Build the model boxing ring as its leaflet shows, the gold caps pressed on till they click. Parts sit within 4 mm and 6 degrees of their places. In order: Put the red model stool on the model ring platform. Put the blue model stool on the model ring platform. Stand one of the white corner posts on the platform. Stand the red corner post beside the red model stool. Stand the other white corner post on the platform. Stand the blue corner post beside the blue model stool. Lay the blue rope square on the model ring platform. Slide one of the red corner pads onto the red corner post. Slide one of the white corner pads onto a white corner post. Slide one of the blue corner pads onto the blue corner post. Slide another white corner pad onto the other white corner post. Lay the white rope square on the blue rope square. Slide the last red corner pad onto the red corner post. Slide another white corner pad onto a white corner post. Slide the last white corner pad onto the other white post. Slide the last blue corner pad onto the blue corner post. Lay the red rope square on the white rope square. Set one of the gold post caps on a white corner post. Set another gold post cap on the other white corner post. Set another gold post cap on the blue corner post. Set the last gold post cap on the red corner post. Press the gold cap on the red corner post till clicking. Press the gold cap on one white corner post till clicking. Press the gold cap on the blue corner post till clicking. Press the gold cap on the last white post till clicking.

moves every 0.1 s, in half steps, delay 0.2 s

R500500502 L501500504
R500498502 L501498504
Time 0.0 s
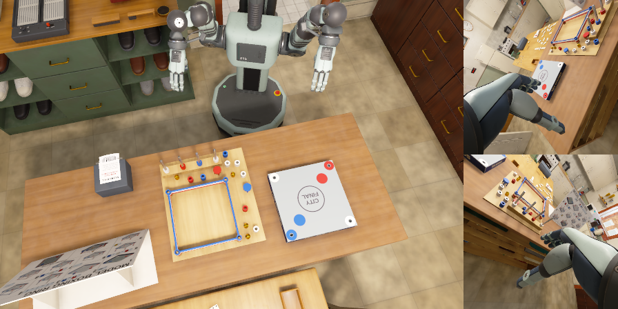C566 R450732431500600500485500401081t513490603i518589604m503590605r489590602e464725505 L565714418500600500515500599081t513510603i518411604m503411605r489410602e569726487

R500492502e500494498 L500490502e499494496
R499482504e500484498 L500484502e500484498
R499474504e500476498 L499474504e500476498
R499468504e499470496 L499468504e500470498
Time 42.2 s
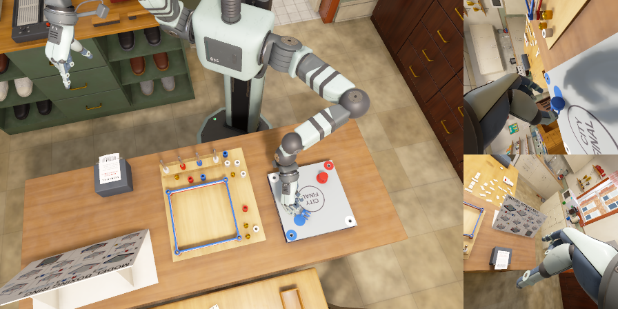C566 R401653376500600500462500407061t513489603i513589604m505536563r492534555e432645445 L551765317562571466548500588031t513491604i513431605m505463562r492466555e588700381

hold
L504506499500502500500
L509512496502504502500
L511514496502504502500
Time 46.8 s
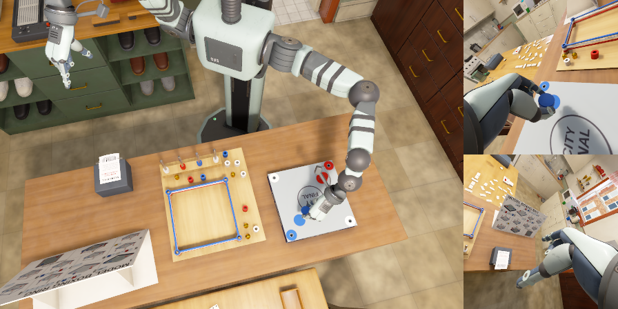C566 R401653376500600500462500407061t513489603i513589604m505536563r492534555e432645445 L558761312469594518549500587017t513481604i513442605m505462553r492464547e598704391

L502508502517500534500t502489498i500510498
L502510502516500530500
L502512502515500526500
L500510502510500519500
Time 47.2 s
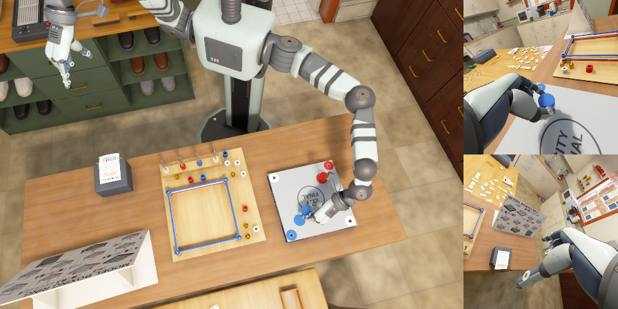C566 R401653376500600500462500407061t513489603i513589604m505536563r492534555e432645445 L559763312448580529548500588017t513481604i513442605m505462553r492464547e594707387

L500506502506500511500
L501500504503498506500
hold
hold
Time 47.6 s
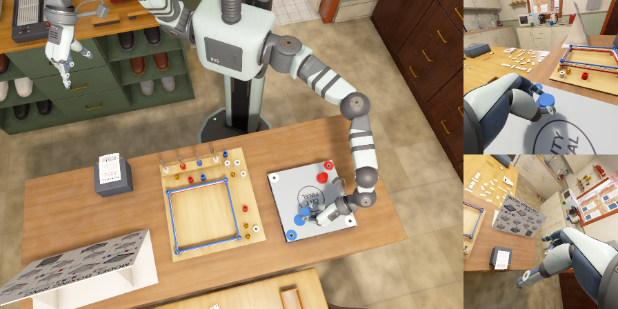C566 R401653375500600500462500407061t513489603i513589604m505536563r492534555e432645445 L559765312439572534548500587016t514481604i512442605m505462553r492464547e592710385

hold
L498506502492502501500t500489497i502510497
L499514504486500501500
L499518506484500501500
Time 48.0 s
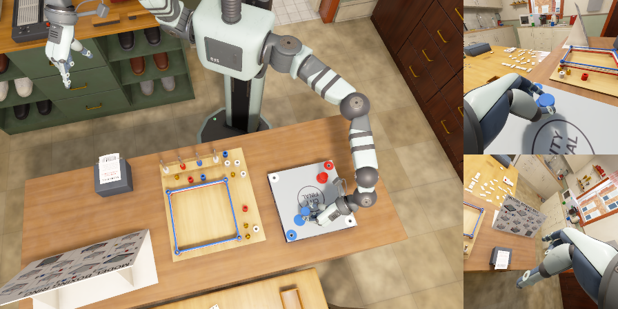C566 R401653376500600500462500407061t513489603i513589604m505536563r492534555e432645445 L559765312438571533548500588016t514481604i512442605m505462553r492464547e593710385

L499514504484500501500
L499512504t499490498
L498508502
L498504502
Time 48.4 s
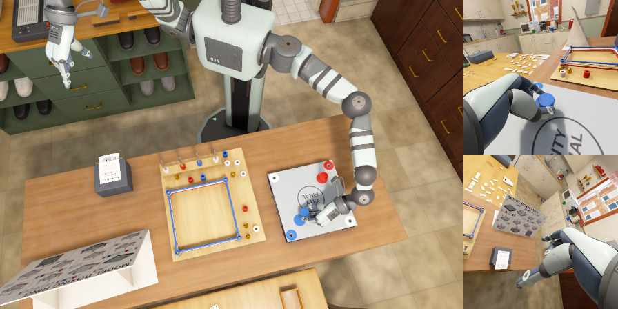C566 R401653376500600500462500407061t513489603i513589604m505536563r492534555e432645445 L559769312438574526548510587016t514480604i513441605m505462553r492464547e596713389

hold
hold
hold
L498500502t500495499i500505499
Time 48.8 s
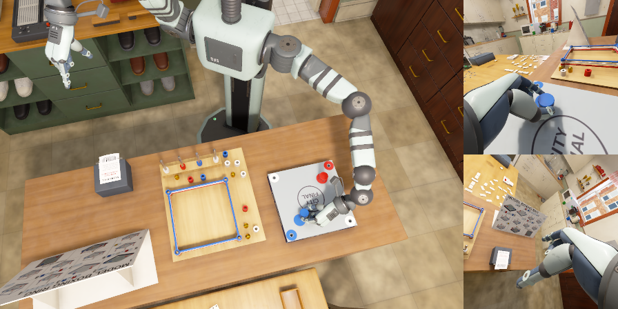C566 R400653376500600500462500407061t513489603i513589604m505536563r492534555e432645445 L559770312438574526548510587016t513481604i513442605m505462553r492464547e596713389

Lt500501500i500501500
Li500499500
hold
Lt500501500i500499500
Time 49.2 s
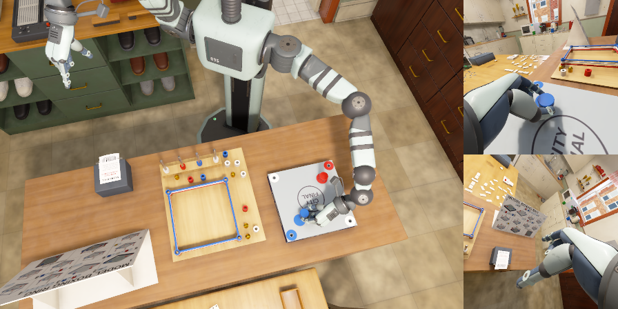C566 R401653376500600500462500407061t513489603i513589604m505536563r492534555e432645445 L559770312438574526548510587018t513482604i512441605m505462553r492464547e596713388

L499496504i500499500
Lt500505500i500495500
L499494504i500495500m500501504r500501504
L498486502m500500505
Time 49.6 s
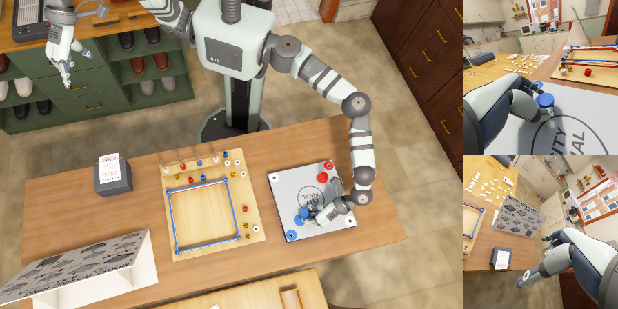C566 R401653376500600500462500407061t513489603i513589604m505536563r492534555e432645445 L559770312438574526548510587020t513483604i512439605m505462553r492464547e596713388

L498476502m500500505r500501504
L500464500498502498500m500500505r500501505
L499454496497504494500m500501504r500501505
L497458494497504494500m500501504e486488482
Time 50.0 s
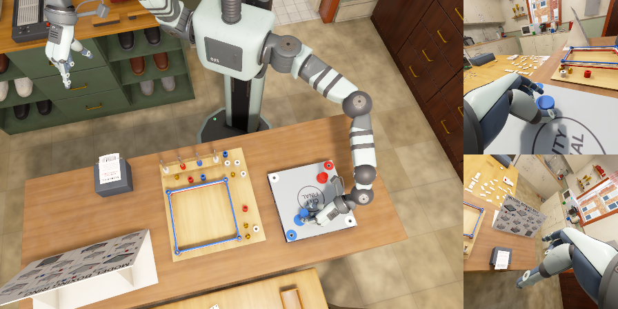C566 R401653376500600500462500407061t513489603i513589604m505536563r492534555e432645445 L559768312438574526548510587026t513487604i512435605m505463557r492465550e596712389

L497470494499504494500e482490479
hold
hold
L501498504
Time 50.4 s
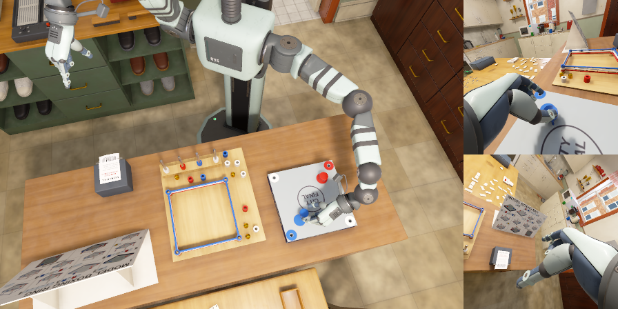C566 R400653376500600500462500407061t513489603i513589604m505536563r492534555e432645445 L559760310442577526551510586026t513487604i512434605m505464562r492466555e594709386

hold
hold
hold
Lt500501501i500498501
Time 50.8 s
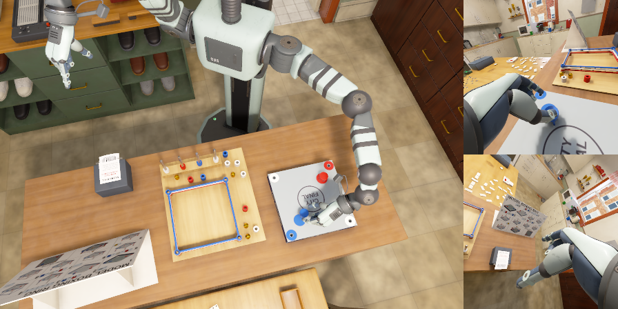C566 R401653376500600500462500407061t513489603i513589604m505536563r492534555e432645445 L559760310442577526551509585026t513487604i512434605m505464562r492466555e594709386

Lt500506501i502493501m499499509
Lt500514501i504485501m498488529
Lt500519499i505483500m499469540
Lt500518498i505485499m500451533
Li504490498m501460516
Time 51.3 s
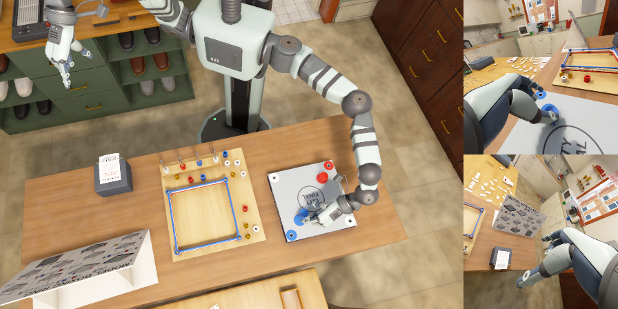C566 R401653376500600500462500407061t513489603i513589604m505536563r492534555e432645445 L559760310442577526551509585041t513496606i515424607m504461581r492466555e594709386

Lm502475503
Lm501488499
hold
L498496502498502498500t500497501i500504501m500505500
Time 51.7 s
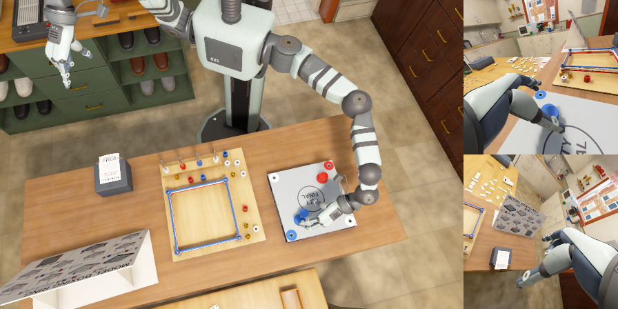C566 R401653376500600500462500407061t513489603i513589604m505536563r492534555e432645445 L559760310442577526551509585081t513510603i519411604m505415605r492466555e594709386

L499496504497504494500t500494501i500508501m500511500
L497496505496506491500t500491501i500510501m500512500
L495496505493512483500t500489500i500510500m500511500
L493496505488516478500t500489500i500510500m500510500
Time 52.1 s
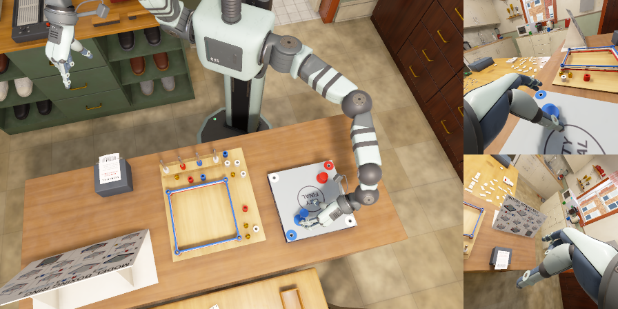C566 R401653376500600500462500407061t513489603i513589604m505536563r492534555e432645445 L559760310445579526553509584073t513505605i519419606m505421605r492466555e594708386

L493496507485518474500t500489500i500511500m500505500
L496496509485520474500t500494500i500504500m500505500
L495494507483522473500t500495500i500504500m500503500
L493496507483522473500t500499500i501500500m500501500
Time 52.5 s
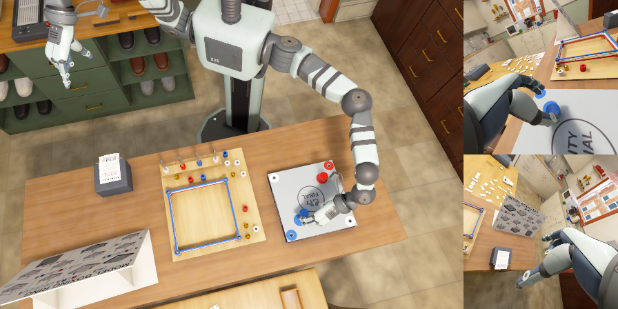C566 R400653376500600500462500407061t513489603i513589604m505536563r492534555e432645445 L559760311460588524563507577052t513494605i519429606m505429605r492466555e592704385

L493496507481520475500t500494500i500504500m500503500r500500499
L493496507479520475500t500498500i500502500m500501500r500500501
L496498509479520477500t500497500m500502500r499500500
L496498509480520479500t499500500m501500500r500500501
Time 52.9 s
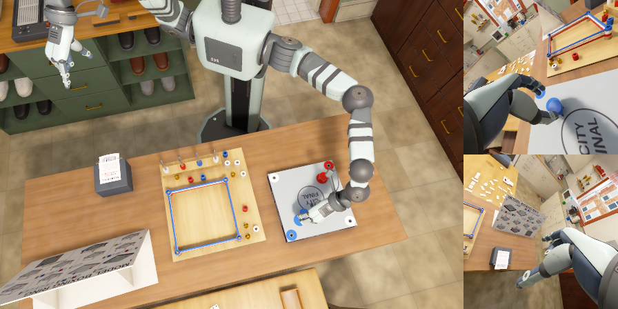C566 R400653376500600500462500407061t513489603i513589604m505536563r492534555e432645445 L558760312483597515576503564044t513489605i520432606m505432605r492466555e592699385

L496498509480518481500m500499500
L495496507483514485500t500501500m500499500
L497496507490510490500
L499498506495504495500
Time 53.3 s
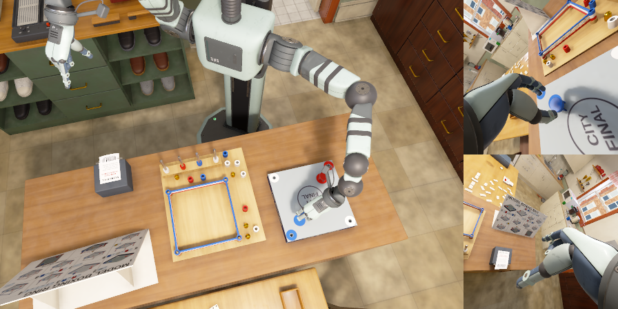C566 R401653376500600500462500407061t513489603i513589604m505536563r492534555e432645445 L558760312497600503584501555044t512489605i520433606m506432605r492466556e594698387

L499498504498502498500
hold
hold
hold
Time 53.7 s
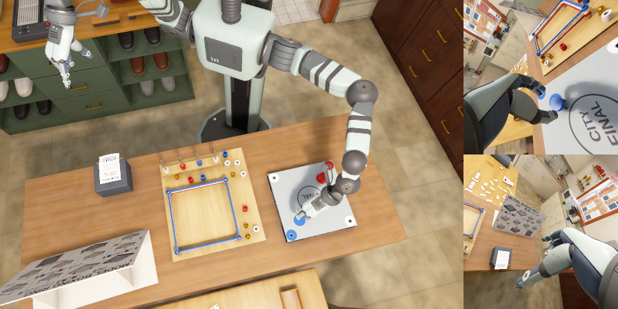C566 R401653376500600500462500407061t513489603i513589604m505536563r492534555e432645445 L558760312500600500586500552045t513489605i520433606m505432605r492466556e595698388

L499506504
L499516504
L500532502
L498540502
L498534502
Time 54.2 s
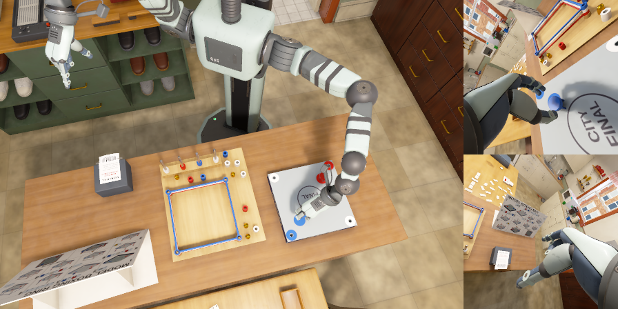C566 R401653376500600500462500407061t513489603i513589604m505536563r492534555e432645445 L558764312500600500586500552045t513489605i520433606m505432605r492466556e595699388

L498522502
L499510504
L499502504
hold
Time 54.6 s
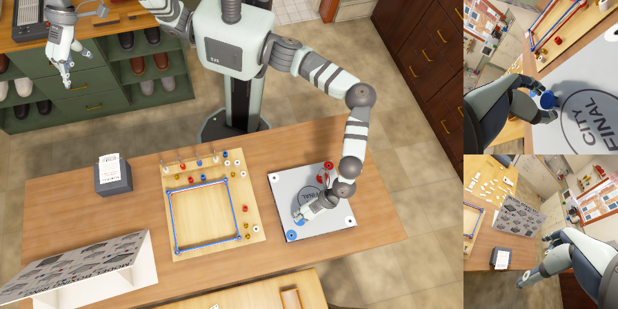C566 R401653375500600500462500407061t513489603i513589604m505536563r492534555e432645445 L558769312500600500586500552045t513489605i520433606m505432605r492466556e594701388

hold
Lt500498500i500502500m500502500
L498496500t500495500i500505500m500505500
Lt500491500i500509500m500509500
Lt500489500i500508500m500511500
Lt500496500m500505500
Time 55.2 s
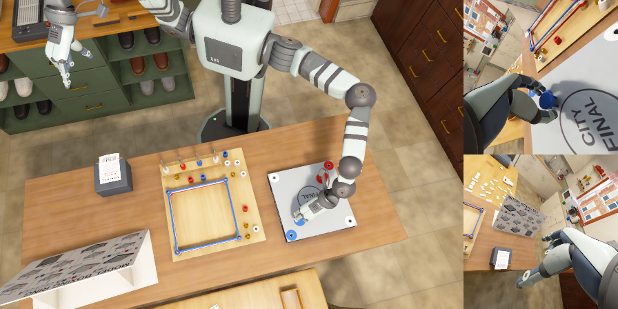C566 R401653376500600500462500407061t513489603i513589604m505536563r492534555e432645445 L558769312500600500586500552042t513488605i520434606m505434605r492466556e594701387

L499498504t500496500i500505500m500505500
Lt500497499i500503499m500501499
Lt501492498i500504499m500503499r500500498
Lt501488497i499505498m500504498
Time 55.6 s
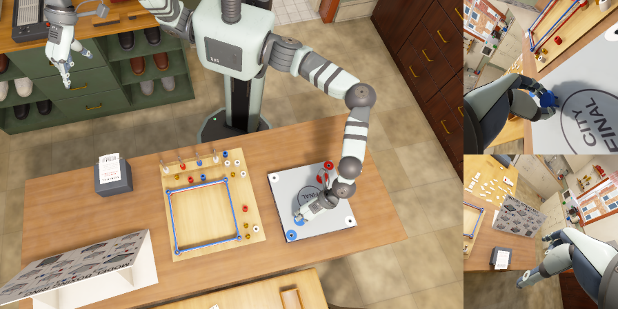C566 R401653376500600500462500407061t513489603i513589604m505536563r492534555e432645445 L558769312500600500586500552028t513482605i520442606m505442606r492466556e594701387

L498496502r500500497
L498486502t501488497i499507498m500506498
L498472500500498500500r500500498
L499458492500490500500t501489498r500500498
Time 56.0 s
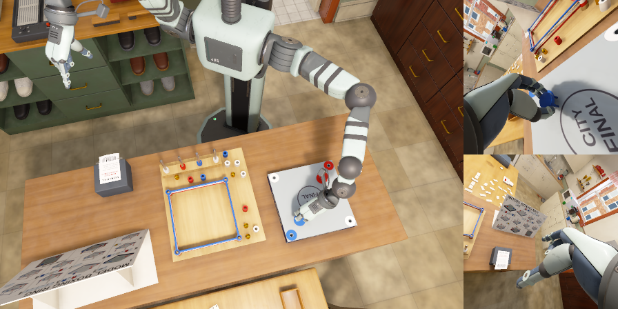C566 R401653376500600500462500407061t513489603i513589604m505536563r492534555e432645445 L558769312500600500586500552026t513480604i520442605m505442605r492466553e594701387

L497450482500480500500i499507499r500500498
L496458478500472500500
L496470480500466500500r500500498
L497482484498462500500
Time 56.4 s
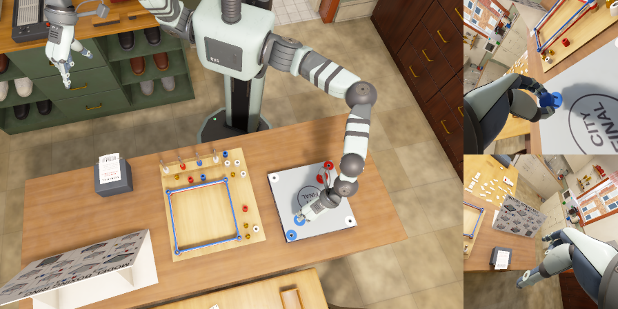C566 R401653376500600500462500407061t513489603i513589604m505536563r492534555e432645445 L558762310500600500582500558026t513481604i520442605m506442605r492466551e594698387

L496490489498460500500
L497496493500460500500m499505499r500499498e502510500
L495498495500462500500
L496504499500462498500
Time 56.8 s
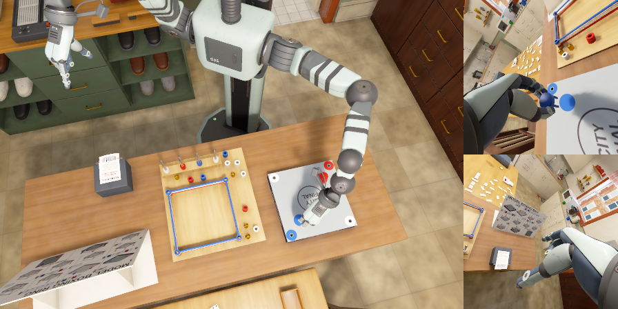C566 R401653376500600500462500407061t513489603i513589604m505536563r492534555e432645445 L557758306500600500564500577026t513481604i520442605m506443605r492466549e594698388

L494508501498460498500
L495512505498460500500t501488497r499499499
L494516509500462500500
L494522513500464500500
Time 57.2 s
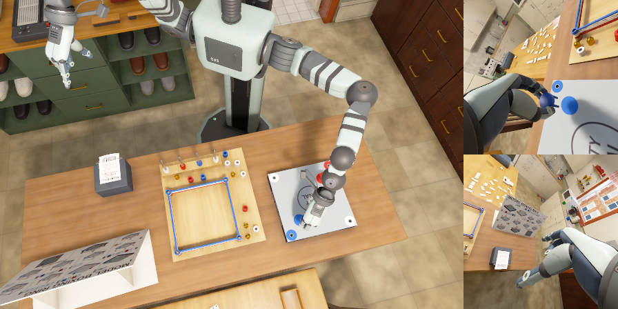C566 R401653376500600500462500407061t513489603i513589604m505536563r492534555e432645445 L556760305500600500536500593026t513481604i520442605m505443605r492465548e595699388

L493526516500468498500
L492524514500478500500
L494518511500486500500
L498510509
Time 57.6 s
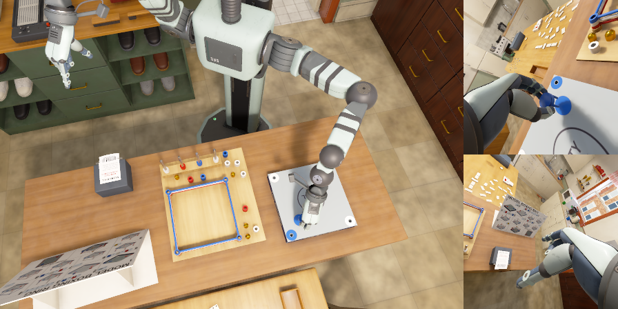C566 R401653376500600500462500407061t513489603i513589604m505536563r492534555e432645445 L556764307501600500514500599026t513480604i520442606m505443605r491464547e594700388

hold
hold
hold
L500504502498498500500
L500508502496496501500
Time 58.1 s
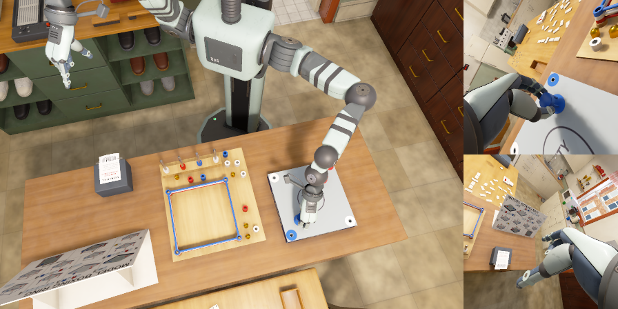C566 R401653376500600500462500407061t513489603i513589604m505536563r492534555e432645445 L555767308501600500508500600026t513480604i520442606m505443605r491464547e594700387

L500510502
L498508502
L498506502
L498502502
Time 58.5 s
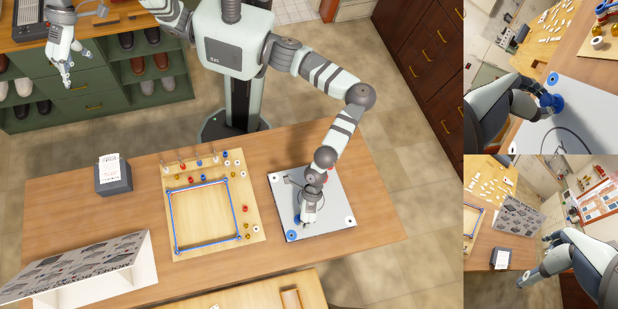C566 R401653376500600500462500407061t513489603i513589604m505536563r492534555e432645445 L555769307500600499506501600026t513480604i520442606m505443605r491464547e594701387

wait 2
L498500502t501494499i500503499m500502499
Lt500501500i500501500m500501500
Li500499500m500499500
hold
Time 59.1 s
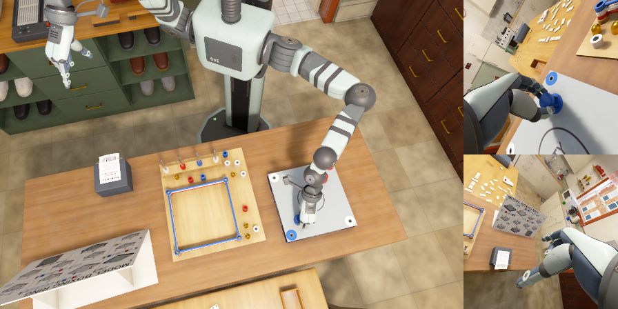C566 R401653376500600500462500407061t513489603i513589604m505536563r492534555e432645445 L555770307500600499506501600026t513481604i520442605m505442605r491464547e594701387

Lt500501500i500499500m500499500
Li500498500m500498500
L501496504t500505500i500494500m500494500
L501492504t500506500i500493500m500493500r500501504
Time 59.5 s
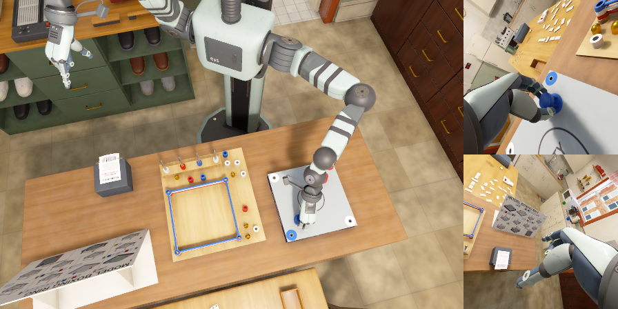C566 R401653376500600500462500407061t513489603i513589604m505536563r492534555e432645445 L555770307500600499506501600030t512483604i520440606m505441605r491464547e594701387

L498484502t500504500r501502505
L496472503i500498500r501502506
L487456507r500501505
L476444511500502502500m501500500
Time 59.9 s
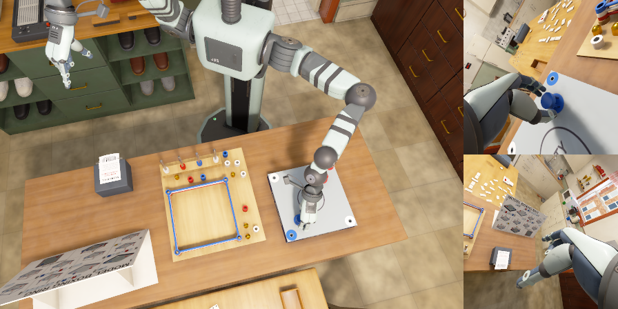C566 R401653376500600500462500407061t513489603i513589604m505536563r492534555e432645445 L555767307500600499506501600041t512487604i520434606m505434606r492466552e594700388

L459450518501506504500r500500502
L442462525501510504500
L423474533501514506500
L407480538502518510500
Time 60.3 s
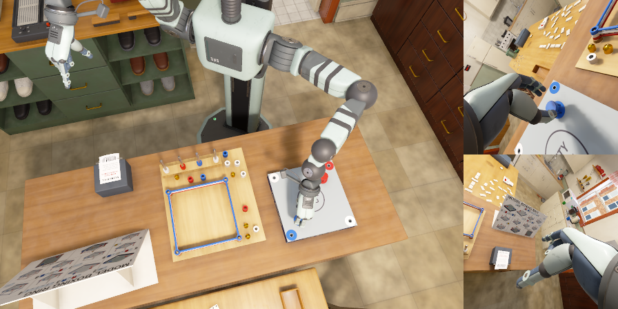C566 R401653376500600500462500407061t513489603i513589604m505536563r492534555e432645445 L547758311498600499510501600041t512488604i520434606m506434606r492466555e593697387

L400484541502522512500
L400484541502524512500e478494482
L400484541505526513500e476496480
L400486539505528513500
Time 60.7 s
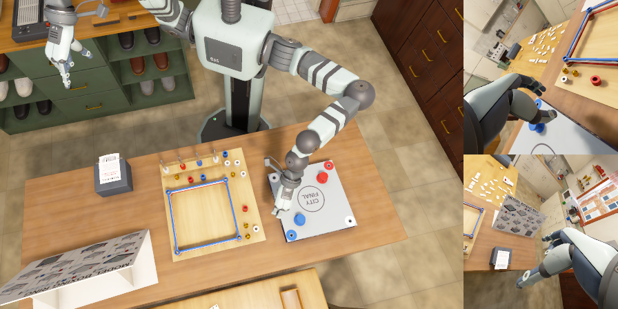C566 R400653376500600500462500407061t513489603i513589604m505536563r492534555e432645445 L529755317492600501522501597041t512488604i520434606m506434606r492466555e590694385

L400486539505528515500
L400486539507528515500
L400484539509530515500
L400484539509532515500
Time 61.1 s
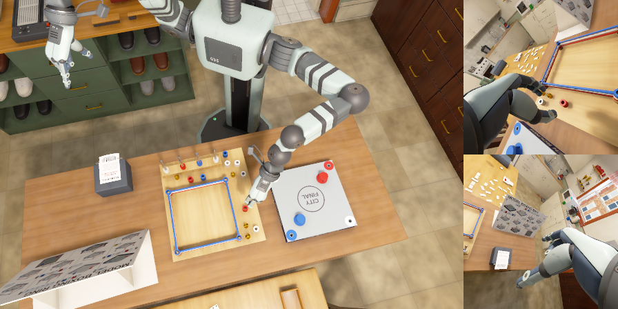C566 R401653376500600500462500407061t513489603i513589604m505536563r492534555e432645445 L508752325482598507541501591041t512488604i520434606m506434606r492466555e585693381

L402484539509530515500
L400486539509530515500e448504471
L400486539509530513500
L400486539510530512500
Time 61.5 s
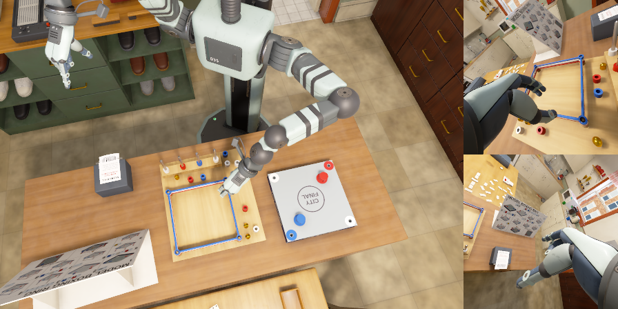C566 R401653376500600500462500407061t513489603i513589604m505536563r492534555e432645445 L487749333476595518560500580041t512488604i520434606m506434606r492466555e576691376

L399484537512528510500
L398486540512528510500
L398486540510526510500
L400486539510524508500e415510483
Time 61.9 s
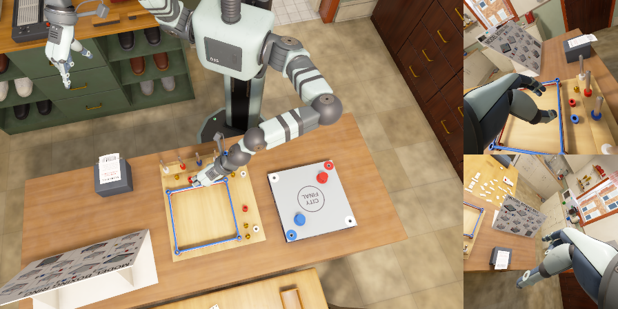C566 R400653376500600500462500407061t513489603i513589604m505536563r492534555e432645445 L463746342474591533577499563041t512488604i520434606m506434606r492466555e559690369

L402486539509522506500
L407490536509518506500
L418500532507514505500
L432512529505510503500
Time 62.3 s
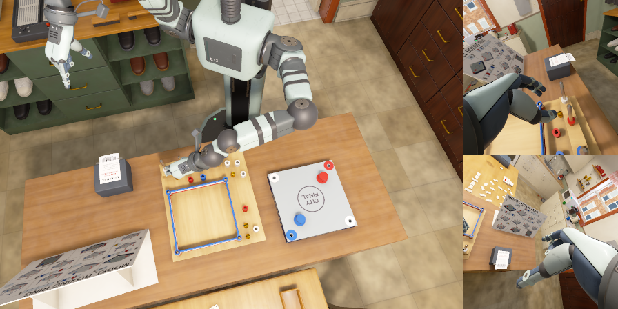C566 R400653376500600500462500407061t513489603i513589604m505536563r492534555e432645445 L443743350475587544587500550041t512488604i520434606m506434606r492466555e541691367

L451514521502508502500
L470510514
L487506507500502502500
hold
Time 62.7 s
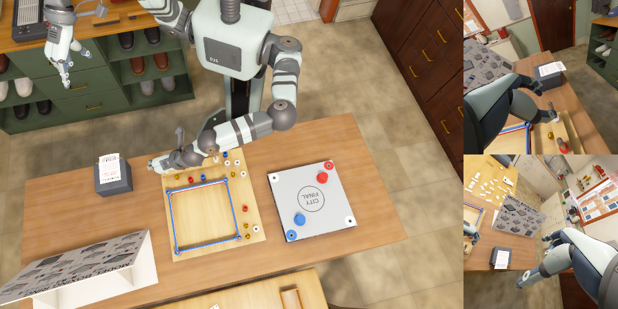C566 R400653376500600500462500407061t513489603i513589604m505536563r492534555e432645445 L431746355477585547590500544041t512488604i520434606m506434606r492466555e530693367

hold
hold
hold
hold
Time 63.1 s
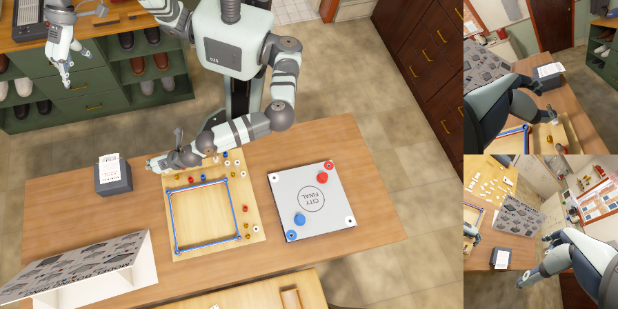C566 R400653376500600500462500407061t513489603i513589604m505536563r492534555e432645445 L431746355477585547590500544041t512488604i520434606m506434606r492466555e530694367

L502498502
L504496501
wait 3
L501508504t500496500i500503500m500503500
L501520506t501496500
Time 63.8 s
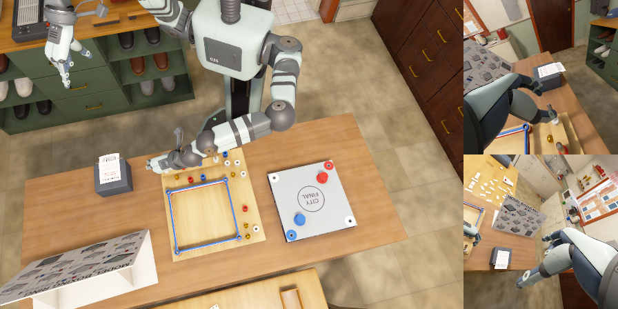C566 R400653376500600500462500407061t513489603i513589604m505536563r492534555e432645445 L431746355477585547590500544041t512488604i520434606m506434606r492466555e530694367

L503540506t500499500i500502500m500502500
L502558502t500499500i500502500m500501500
L502574502
L500578502t500499500e487552496
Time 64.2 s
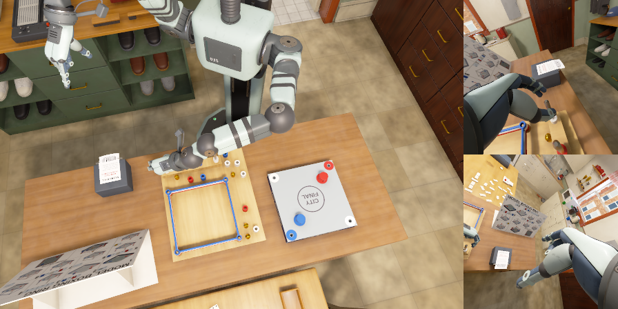C566 R400653376500600500462500407061t513489603i513589604m505536563r492534555e432645445 L431754355477585547590500544036t513485604i520437606m506437605r492466555e530698366

L500574502e487552498
L501566504
L503548504
L503528504
